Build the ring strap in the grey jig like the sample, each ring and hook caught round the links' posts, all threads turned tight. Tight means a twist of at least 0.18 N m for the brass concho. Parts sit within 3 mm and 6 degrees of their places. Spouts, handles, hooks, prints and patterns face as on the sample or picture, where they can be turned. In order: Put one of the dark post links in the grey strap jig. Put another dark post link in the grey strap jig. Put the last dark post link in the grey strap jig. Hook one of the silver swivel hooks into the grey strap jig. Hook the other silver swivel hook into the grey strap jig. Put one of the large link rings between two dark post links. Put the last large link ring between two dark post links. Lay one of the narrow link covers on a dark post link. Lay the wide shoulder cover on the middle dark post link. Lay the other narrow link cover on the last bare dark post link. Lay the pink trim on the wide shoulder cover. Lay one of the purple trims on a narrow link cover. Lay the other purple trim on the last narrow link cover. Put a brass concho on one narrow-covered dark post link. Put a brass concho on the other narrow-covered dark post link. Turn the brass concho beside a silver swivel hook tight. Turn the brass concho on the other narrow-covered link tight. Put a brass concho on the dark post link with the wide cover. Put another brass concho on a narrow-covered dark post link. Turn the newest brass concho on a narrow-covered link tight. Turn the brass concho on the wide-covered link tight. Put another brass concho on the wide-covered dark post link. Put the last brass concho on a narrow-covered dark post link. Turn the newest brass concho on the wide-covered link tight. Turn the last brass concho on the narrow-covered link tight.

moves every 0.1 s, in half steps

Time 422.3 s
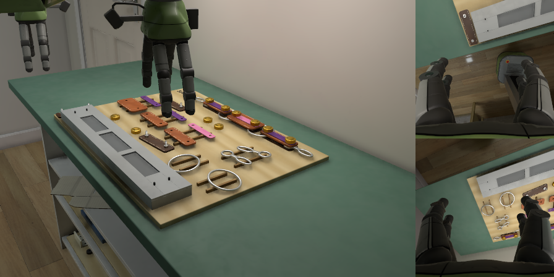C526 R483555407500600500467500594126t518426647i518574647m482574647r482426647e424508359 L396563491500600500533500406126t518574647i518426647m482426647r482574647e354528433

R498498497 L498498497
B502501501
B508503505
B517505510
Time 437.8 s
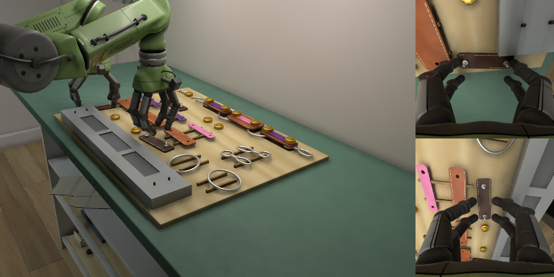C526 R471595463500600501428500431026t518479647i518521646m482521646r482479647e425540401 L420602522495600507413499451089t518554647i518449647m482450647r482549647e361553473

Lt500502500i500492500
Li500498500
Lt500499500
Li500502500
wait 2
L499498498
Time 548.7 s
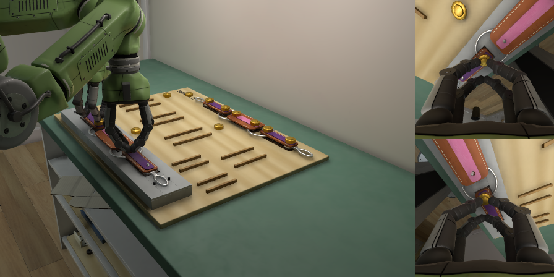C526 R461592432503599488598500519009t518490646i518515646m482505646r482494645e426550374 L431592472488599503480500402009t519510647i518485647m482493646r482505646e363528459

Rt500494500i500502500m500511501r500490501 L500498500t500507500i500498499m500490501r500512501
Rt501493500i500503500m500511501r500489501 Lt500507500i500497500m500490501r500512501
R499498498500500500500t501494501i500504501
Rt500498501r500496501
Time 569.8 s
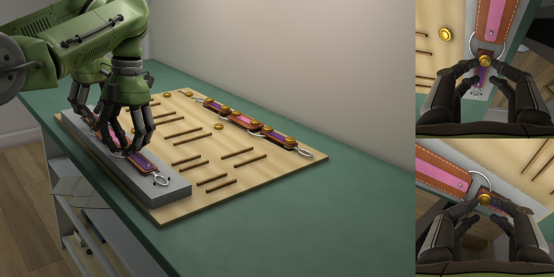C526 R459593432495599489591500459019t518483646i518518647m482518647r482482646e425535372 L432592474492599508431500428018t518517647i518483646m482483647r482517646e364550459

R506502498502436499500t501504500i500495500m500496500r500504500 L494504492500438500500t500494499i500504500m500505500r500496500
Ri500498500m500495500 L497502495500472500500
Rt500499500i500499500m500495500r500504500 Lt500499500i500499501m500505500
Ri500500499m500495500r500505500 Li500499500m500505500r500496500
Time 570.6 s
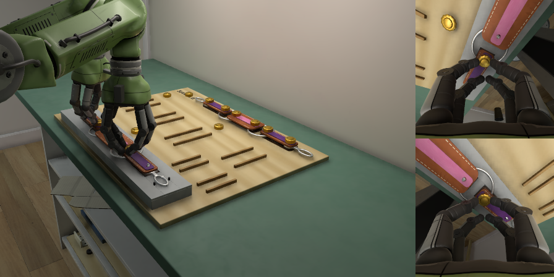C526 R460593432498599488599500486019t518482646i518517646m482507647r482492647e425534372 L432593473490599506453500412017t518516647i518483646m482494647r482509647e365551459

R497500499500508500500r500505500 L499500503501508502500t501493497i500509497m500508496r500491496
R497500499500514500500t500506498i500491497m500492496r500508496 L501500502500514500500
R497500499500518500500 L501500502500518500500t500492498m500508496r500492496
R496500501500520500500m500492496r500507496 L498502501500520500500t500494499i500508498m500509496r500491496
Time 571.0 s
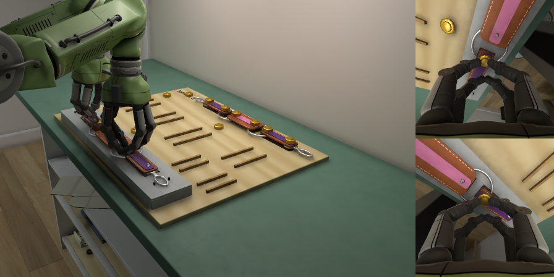C526 R460593432497599489598500478012t518486645i518514645m482506646r482494646e425534372 L432592473490599507446500416010t519512646i518486645m482495646r482507646e365551460

R496500501498522501500t500504499i500493498m500491496r500508496 L499502503500524500500t500494498i500509497m500510495r500490495
R496502501498526501500t500503499i500492497m500490495r500509496 L499502503500528500500t500493497i500511496m500511495r500489495
R494502499500528500500t500504499i500491497m500489495r500511495 L502502503500530500500t499492497i500512495m500513494r500487494
R493502500500532500500i500489496m500488494r500512494 L502502503500532500500t499491496i500514494m500514493r500486493
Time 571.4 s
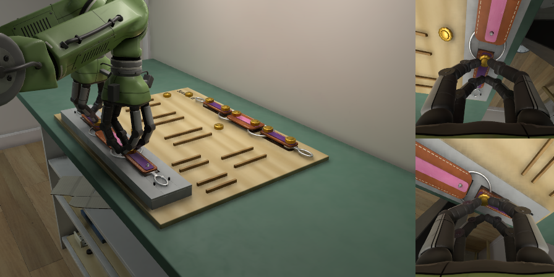C526 R459593432495599490591500458010t518488645i518513645m482505646r482494646e425535372 L433592474492599508430500429009t519511646i518486646m482495646r482506646e364550459

R493502500500534500500t501506498i500488496m500487494r500513494 L502502503501536502500
R494502502498538501500i500487495m500485493r500514493 L502502503501538502500t499489495i500516493m500516492r500484492
R492502503498540501500t500507497i500486494m500484492r500515492 L502502503500542500500i500517493m500517491r500483491
R492502503500544500500t500508496i500484493m500483491r500517491 L502502503500544500500t499488494i500519492m500518490r500481490
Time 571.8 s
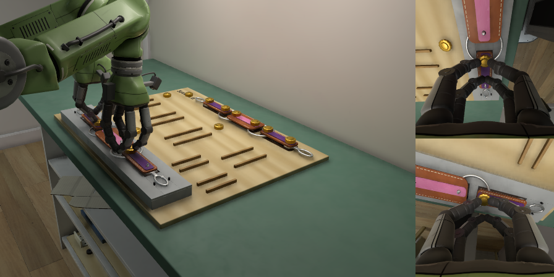C526 R458593433493599491579500438010t518488645i518513645m482505646r482494646e425536372 L433592474493599510415500447009t519511646i518486646m482495646r482506646e364550459

R492502503500546500500t500509496i500483493m500482491r500518491 L505502504500548500500t500487494i500520491m500519489r500480489
R493502505498550501500t500510496i500482492m500481490r500519490 L505502504500550500500t500486493i500521490m500521488r500479488
R493502505498552501500t500511495i500481491m500480488r500520489 L504502502502554499500t500485493i500522490m500522488r500478488
R493502505501556502500t501512495i500479491m500479488r500521489 L506502501502556499500t499484492i500523489m500523487r500477487
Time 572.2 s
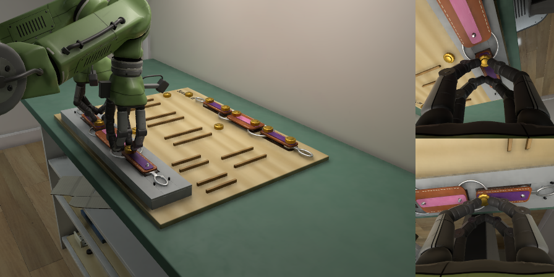C526 R457593434490599494549500413009t517487645i518513645m482504646r482494645e424538372 L435592475498599512401500483009t520511646i518486646m482496645r482506646e362550459

R495502506501558502500t501513494i500478490m500478487r500522488 L507502500501560502500t499483492i500525488m500524486r500476486
R495502506500562500500t501514494i500477489m500477487r500524487 L507504500500562500500t499482491i500526487m500525485r500475485
R496502508498564501500t501515493i500476488m500476485r500525486 L507504500500566500500i500527486m500526484r500474484
R497502509498568501500t501516492i500475487m500474484r500526485 L507504500500568500500t499481490i500528485m500527483r500473483
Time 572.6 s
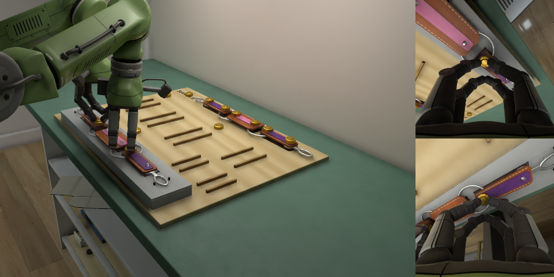C526 R457593435488599499508500400009t518487645i518513645m482504646r482495645e424540371 L436592475503599511404500527009t520511646i518486646m482496645r482506645e361550459

R498502511500570500500i500474486r500526484 L509504499502572499500t498480489i500529484m500528482r500472482
R500502510501572502500t501517491i500473485m500472482r500527483 L509502499502574499500t498479489i500530483m500529481r500471481
R501502512501574502500t501518491i500472485m500471482r500529482 L508502497502574499500i500531482m500530480r500470480
R502502511501574502500t501519490i500471483m500470480r500530481 L508504494500574500500t498478488i500532481m500531479r500469479
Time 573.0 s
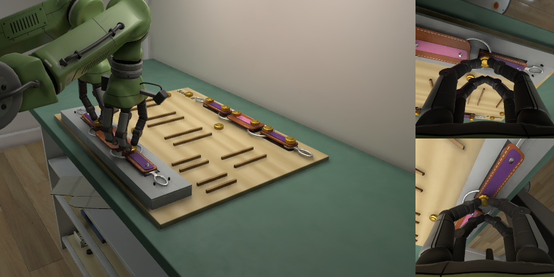C526 R457593437490599505458500409009t517487645i518513645m482504645r482495645e423543371 L438592474508599509428500570009t520511646i518486646m482496645r482506645e359549459

R501502512501574502500 L508504494500576500500
R501504512501568502500t501521489i500469482m500468479r500531479 L507504495500568500500t498476486i500534479m500533477r500467477
R500504510501550502500t501522488i500468481m500467477r500532478 L506504498501550497500
R498506508499534503500i500467480r500533477 L506502498501536497500t497475486i500535478m500534475r500465476
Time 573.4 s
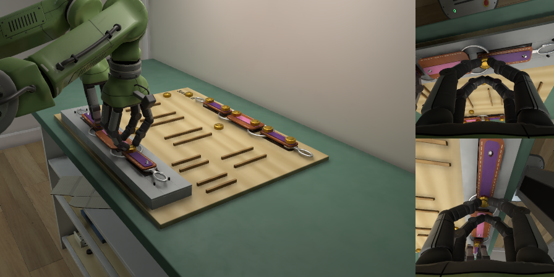C526 R458592438493599509426501433009t517488645i518513645m482504645r482495645e422545369 L438593472510599505462499592008t521511645i518487646m482496645r482506645e359549458

R498504508499526503500t501522488i500466479m500466475r500534476 L507502500501528497500t497474485i500536477m500535474r500464474
R499500503500492500500t502523487i500465478m500465474r500535475 L501502504500490500500i500537476m500536473
Ri500465477m500464473r500536474 L502502506t497473484i500538475m500537472r500463472
Rt500509495i500470480m500465475r500535475 Lt497472483i500539473m500538470r500462471
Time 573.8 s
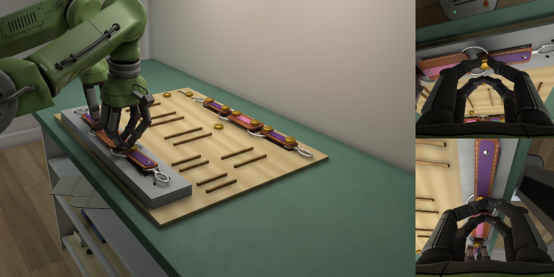C526 R458592438493599508427500432000t519500639i518508644m482504645r482495645e422544369 L438593472510599505460499592007t520511645i518487646m482496645r482506645e358549458

Rm500465474 Lr500461470
Rt500510495i500469480m500464474r500536474 Lt498471482i500540472m500539469r500460469
Rt500510494i500469479m500464472r500536473 Lt498470481i500541470m500540467r500460468
Rt500504497i500477486m500472480r500528481 Lt498469480i500542469m500541466r500459467
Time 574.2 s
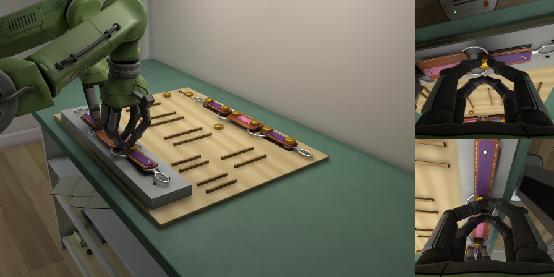C526 R458592438493599508426500432000t518499639i518508644m482504645r482495645e422544369 L438593472510599505460499592007t520511645i518487646m482496645r482505645e358549458

Rt500490507i500507503m500502501r500499501 L508502504499510498500i500543468m500541465r500458466
Rt500489506i500508503m500503501r500498501 L513504505499522496500t498468479i500544467m500542464r500458464
Rt500491506m500502501 L516504506499532496500
Rt500495503 L515504504502538496500
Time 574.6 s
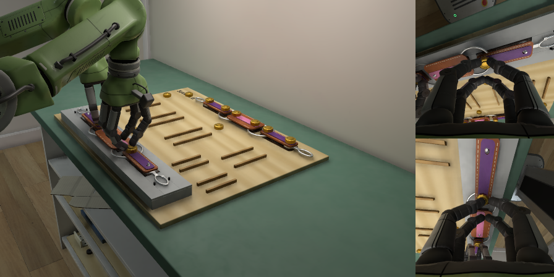C526 R458592438493599509427501432005t518494643i518515647m482507647r482492646e422544369 L438592472511599502474501597007t521510645i518487646m482496645r482505645e359549458

R505504504t500496503 L514506503501530497500
Rt500497503m500499500r500501500 L512506504501518497500
Rt500498503m500501500r500498500
Rt500498503
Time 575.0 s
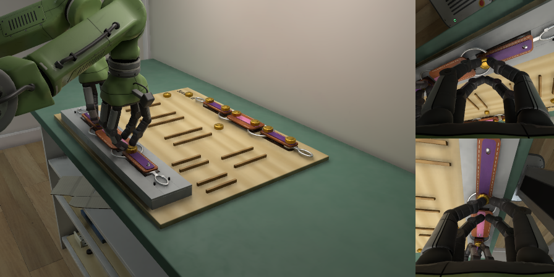C526 R458592438493599509427501432004t518496644i518516647m482508647r482492646e422544369 L439592472511599501483501599007t522510645i518487646m482496645r482505645e359548458

Rt500499503r500499500
Rt500499502r500499500 L513506505502506496500
Rt500507496i500481492m500481491r500518491 L513506505502514496500
Rt500519487i500463479m500464476r500535477 L515506504501518497500
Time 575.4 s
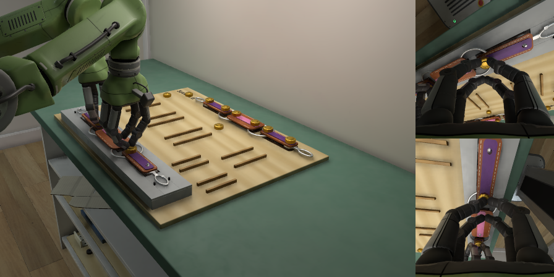C526 R458592438493599509427501432000t518498644i518510644m482505645r482494645e422544370 L439592472512599501488501599007t522510645i518487646m482496645r482505645e359548458

Rt500528479i500456467m500457463r500543464 L515506504501520497500
Rt500524482i500463472m500461467r500539468 L515506504502518496500
Rt500518488i500471481m500468476r500532477
Rt500495503i500502503m500503502r500498502
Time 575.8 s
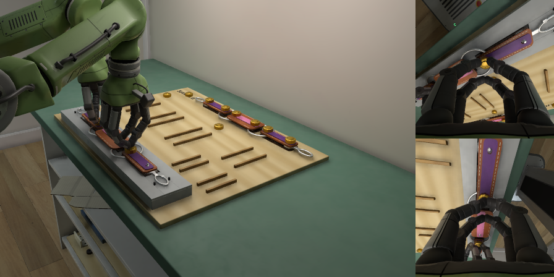C526 R458592438493599509427501432000t519499643i518508644m482504645r482495644e422545369 L439592471511599500495501600007t522510645i518487646m482496645r482505645e359548458

Rt500494503i500503503
Rm500503502r500498502
Ri500499500m500501500 L513506505501508497500
Ri500497500 L515506504501516497500
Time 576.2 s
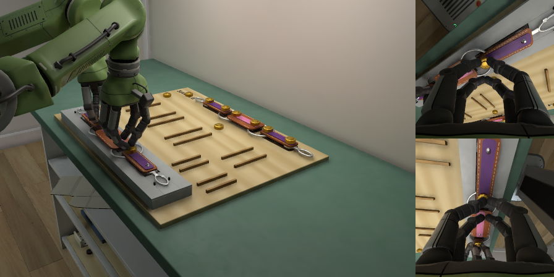C526 R458592438493599509427501432000t519497644i518511647m482508647r482492647e422544369 L439592471511599500497501600007t522510645i518487646m482496645r482505645e359548458

Rm500499500r500501500 L514506503501522497500
Rt500496503i500497500 L514506503502524496500
Rt500497503i500496500m500498500r500502500 L514506503502520496500
Rt500498500i500491496m500492496r500508496
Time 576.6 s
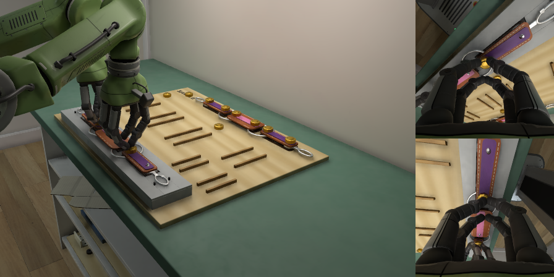C526 R458592438493599509427501432000t519497644i518510648m482507647r482493647e422544369 L439592471511599498509501600007t523510645i518487646m482496645r482505645e359548458

Rt500512492i500471483m500473483r500528483
Rt500524483i500457467m500459467r500541467
Rt500527480i500455462m500456462r500544462
R506502501t500526481i500456463m500457463r500543463 L506502501500500500500
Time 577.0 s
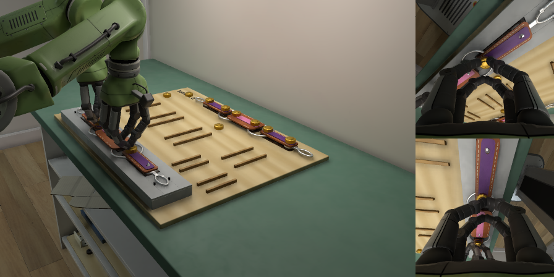C526 R458592438493599509427501432000t519499642i518507646m482504645r482496645e422545369 L439592471511599498509501600007t523510645i518487646m482496645r482505645e359548458

R504502502500500500500m500457464
Rt500525483
hold
L510500500
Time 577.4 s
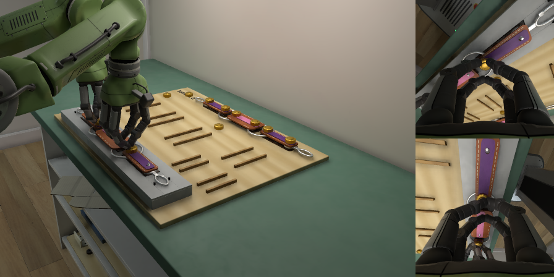C526 R458592438493599508426501432000t519499642i518507646m482504645r482496645e422544369 L438592471510599498509501600006t521509645i518487646m482496645r482505645e359548458

Rt500523485i500458467m500459468r500541467 Lt498472482i500541470m500539468r500460468
Rt500509494i500474484m500476484r500524484 Lt498484491i500528484m500523484r500477484
Rt500491502i500499498m500502498r500498498 Lt499500499i500506497m500497498r500501498
Rt500482503i500511501m500514501r500486501 Lt499507502i500496501m500485502r500513502
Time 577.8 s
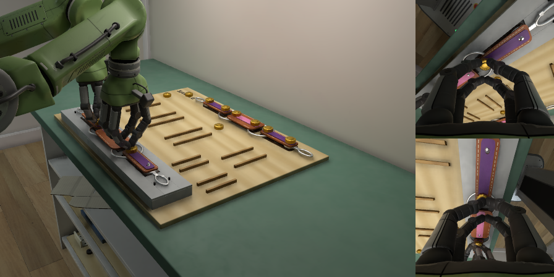C526 R458592438493599508426501432000t519495643i518508645m482506644r482494644e422544369 L438592471510599498509501600006t520510645i518488645m482494644r482507644e359548458

Ri500512502m500514502r500486502 Lt499508502i500495501r500513502
Rt500487504i500510502r500489502 Lt498508502i500494501m500489502
Rt500497502m500504501r500496501 Lt499503501i500497501r500504501
Ri500501500 Lt499500500m500499500
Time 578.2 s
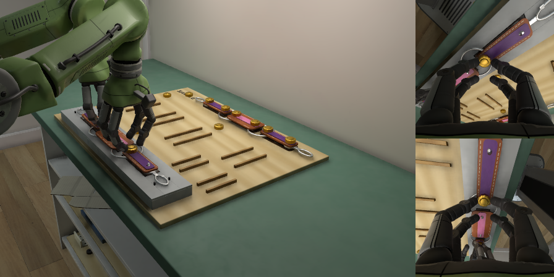C526 R458592439493599508426500432022t519480646i518518647m482518646r482482646e422545369 L440593471511599498510501600019t519518647i518483646m482482647r482518647e359548458

R499498498t500502500
Ri500499500r500501500 Lm500501500r500499500
Rm500499500
Li500501500
Rt500501500r500501500 Lm500501500r500499500
Rm500499500
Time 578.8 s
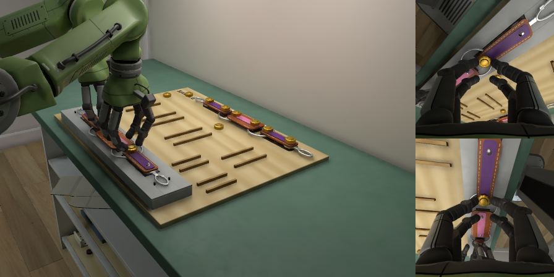C526 R458592438493599509427501432019t519482646i518518647m482517646r482483646e422544369 L439593471511599498510501600019t518517647i518482647m482482647r482517647e359548458

Li500501499
R498500501500498500500
R499500506501494502500 Li500501499
R500502507502492503500
hold
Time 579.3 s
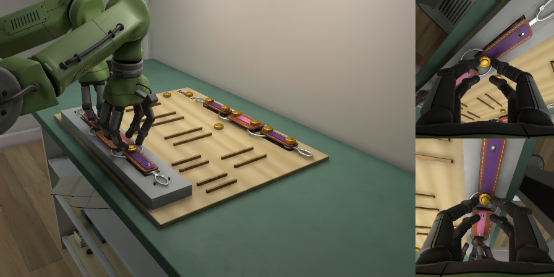C526 R458592440491599509429500429018t519483646i518518647m482517646r482483646e423545370 L439593471511599498510501600018t518517647i518483646m482483647r482517647e359548458

R498500501
Ri500499499
hold
R499502498500498500500
R498502497499492498500
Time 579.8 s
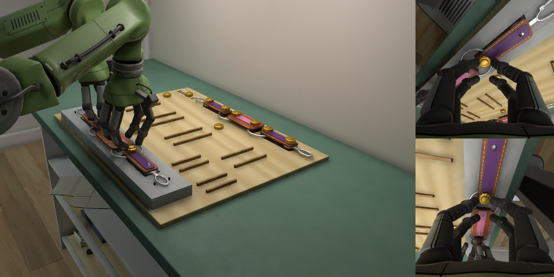C526 R458592440491599509430500429018t519483646i518517646m482517646r482483646e423545370 L439593471511599498510501600018t518517647i518483646m482483647r482517647e359548458

R497502495499488498500
R495504496500486500500
R496504498500488500500t500505500i500496500m500495500r500505500
R499502498500496500500t499500500i500501500
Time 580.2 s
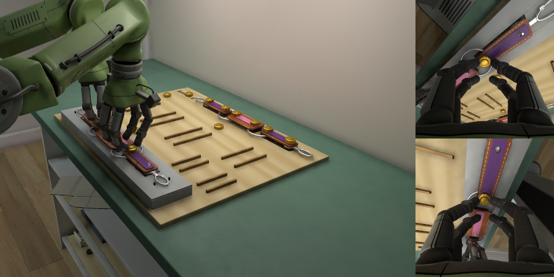C526 R458593439491599508437500423016t519484647i518517646m482515647r482485647e423544370 L439593471511599498510501600018t518517647i518483646m482483647r482517647e359548458

Rt500499500m500495500r500505500
Ri500501500m500495500r500505500
Rm500495500r500505500 Li500500501
Rm500495500r500505500
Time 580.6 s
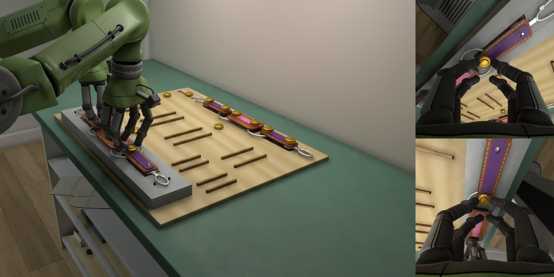C526 R458593439491599508436500423019t519483646i518518646m482509647r482491647e423544370 L439593471511599498510501600018t518517647i518483646m482483647r482517647e359548458

Rm500495500r500505500
Rt500505498i500494498m500493497r500507497
Rt500506498i500492497m500493496r500507496
Rt500506498m500493496r500507496
Ri500493498m500493497r500507497
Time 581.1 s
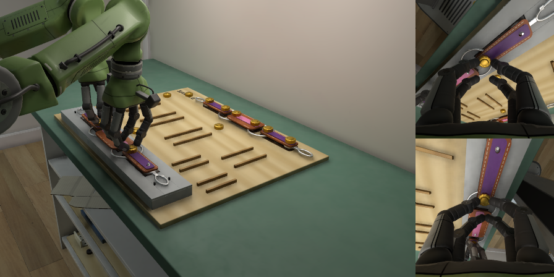C526 R458593439491599508436500423014t519485646i518515645m482506646r482494646e423544370 L439592471511599498510501600018t518517647i518483647m482483647r482517647e359548458

Rt500505499i500493499m500492497r500508497 Li500499500
Rt500505499i500492498m500491496r500509496
Ri500490497m500489495r500511495
Rt500505498i500489496m500488494r500512494
Rt500506497i500488495m500487493r500513493
Rt500507497i500487495m500486493r500514493
Rt500508497i500485494m500485492r500515492
Rt500509496i500484493m500484491r500517491
Rt500510496i500483493m500482491r500518491
Rt500511495i500482492m500481490r500519490
Rt500512495i500480491m500480489r500520489
R500502500500506500500t500513494i500479490m500479488r500521488
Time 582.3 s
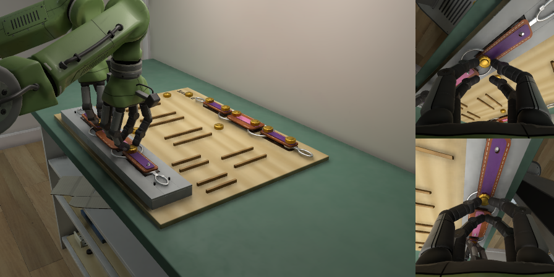C526 R458593439491599508436500423010t519488645i518514645m482505645r482495645e423544370 L439593471511599498510501600018t518517647i518483647m482483647r482517647e359548458

R501502502500516500500i500478490m500478488r500522488
R502502503501524502500t500514494i500477489m500477487r500523487
R502502503501526502500t500515493i500476488m500476486r500524486
R501502504500522500500t501516492i500475487m500475485r500525485
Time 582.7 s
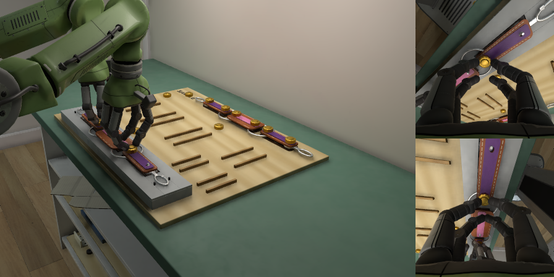C526 R458593439492599509427500431010t518488645i518514645m482505645r482495645e423545370 L439592471511599498510501600018t518517647i518483647m482483647r482517647e359548458

R499504503500512500500t501517492i500474487m500474484r500526484
Rt501518491i500473486m500473483r500527483
Rt501518490i500472485m500472482r500528482
Rt501519490i500471484m500471481r500529481
R501504502500506500500t501520489i500470483m500470480r500530480
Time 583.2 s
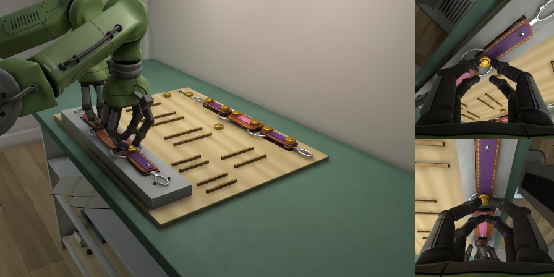C526 R458593439493599509423500436009t517488645i518514645m482505645r482495645e423545370 L439593471511599498510501600018t518517647i518483647m482483647r482517647e359548458

R501502502502516499500t501521489i500468482m500469479r500531479
R502502503503524501500t501522488i500467481m500468478r500532478
R502504503501528502500i500467480m500467477r500533477
R502504503500524500500t502523487i500466479m500466476r500534476
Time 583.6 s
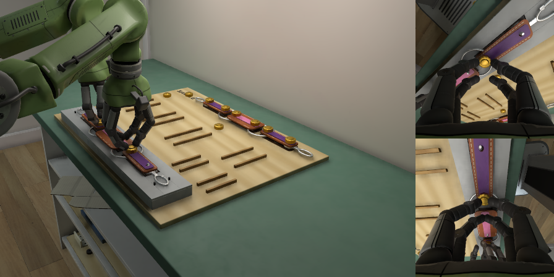C526 R458593440493599510416500446009t517488645i518513645m482505645r482495645e422545369 L439593471511599498510501600019t518517647i518483647m482483647r482517647e359548458

R501504502500514500500t502524486i500465478m500466475r500535475
Ri500464478m500465474r500536474
Rt502525485i500463476m500464473r500537473
Rt502526484i500462475m500463471r500537471
R500500500500500500500
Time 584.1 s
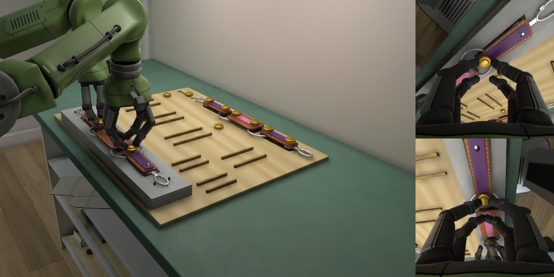C526 R459593440494599510412500452009t517488645i518513645m482504645r482495645e422545369 L439593471511599498510501600019t518517647i518483647m482483647r482517647e359548458

Rt502527483i500460473m500461469r500539469
Rt502528482i500460472m500461468r500540468
Rt502529482i500459471m500460467r500540467 Li500501500
R500500500500500500500t502530481i500458470m500459466r500541466
